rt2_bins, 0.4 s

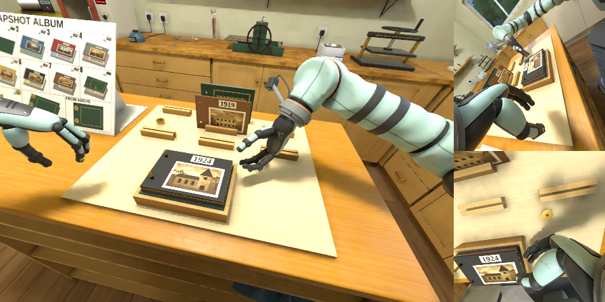R 511 -110 87, -26 93 -24, -10 -28 -96, 28, tips 12 19 104, 20 60 105, 5 60 105. L 526 222 101, 0 0 -100, -25 97 0, 36, tips 13 -15 104, 20 -63 105, 6 -64 105. Base. Head -10 23. Camera 254 -17 335, 73 -16 -66, -17 -98 5

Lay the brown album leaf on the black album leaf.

0 151 124 157 113 74 138 165 128 128 128 128 127 128 128 128 128 128 129 128 128 128 128 143 128 128 128 128 128 128 128 128 128 128 128 128 128 128
